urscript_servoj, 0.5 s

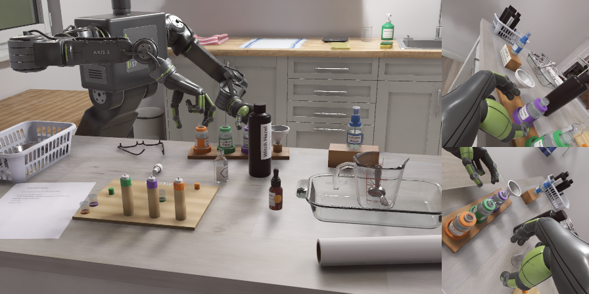R joints 102 66 -100 108 86 -50 -1, 512 -262 129, 13 -10 -99, 74 67 3, 54, tips 15 11 124, 24 79 125, 7 83 125, -10 41 66, -22 39 59. L joints 42 27 -67 102 -17 -40 149, 558 -42 67, 40 -88 -25, -91 -42 0, 50, tips 15 -15 125, 23 -79 126, 6 -79 125, -10 -41 66, -21 -39 60. Torso joints 422. Base. Camera 1337 -1301 512, -55 77 -32, 82 57 -3
servoj([1.7743, 1.1526, -1.7514, 1.8827, 1.4969, -0.8742, -0.0101]) # right
rq_move(110) # right
set_thumb([0.015, 0.011, 0.124]) # right
set_index([0.024, 0.079, 0.125]) # right
set_middle([0.007, 0.083, 0.125]) # right
set_ring([-0.010, 0.041, 0.066]) # right
set_little([-0.022, 0.039, 0.059]) # right
servoj([0.7314, 0.4741, -1.1713, 1.7831, -0.2998, -0.6976, 2.6025]) # left
rq_move(123) # left
set_thumb([0.015, -0.015, 0.125]) # left
set_index([0.023, -0.079, 0.126]) # left
set_middle([0.006, -0.079, 0.125]) # left
set_ring([-0.010, -0.041, 0.066]) # left
set_little([-0.021, -0.039, 0.060]) # left
set_torso([0.422])
set_base([0.000, 0.000, 0.0000])

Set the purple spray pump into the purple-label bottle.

servoj([1.7756, 1.1924, -1.7514, 1.6266, 1.4647, -0.9089, 0.1324]) # right
rq_move(149) # right
set_thumb([0.015, 0.021, 0.124]) # right
set_index([0.024, 0.073, 0.125]) # right
set_middle([0.007, 0.073, 0.125]) # right
servoj([0.7042, 0.4644, -1.1299, 1.7530, -0.2915, -0.6584, 2.5673]) # left
rq_move(122) # left
set_little([-0.021, -0.039, 0.059]) # left
set_base([0.000, 0.000, -0.0001])
